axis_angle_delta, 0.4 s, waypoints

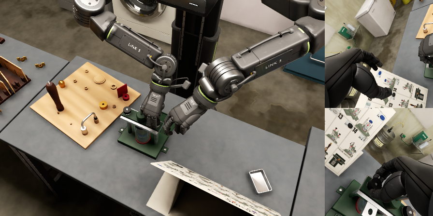R 488 94 174, -1 0 -100, 100 1 -1, 19, tips 12 23 104, 21 55 105, 5 54 105, -8 36 47, -18 35 43. L 558 205 321, 0 0 -100, -76 64 0, 50, tips 12 -8 104, 20 -70 106, 5 -71 105, -8 -34 56, -18 -33 50. Base. Camera 964 340 985, -53 -25 -81, -45 89 2

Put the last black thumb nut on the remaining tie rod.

right position: -0.1 -0.1 -0.1; rotation: -0.04 -0.02 -1.00 10.5; gripper: 2.4; thumb: 0.0 -0.3 0.0; index: 0.0 0.3 0.0; middle: 0.0 0.3 0.0; ring: 0.0 0.0 0.1; little: 0.0 0.0 0.0
left position: 0.0 0.0 0.0; gripper: 5.0; thumb: 0.0 0.0 0.0; index: 0.0 0.1 0.0; middle: 0.0 0.1 0.0; ring: 0.0 0.0 0.0; little: 0.0 0.0 0.0
base: 0.0 0.0 0.0
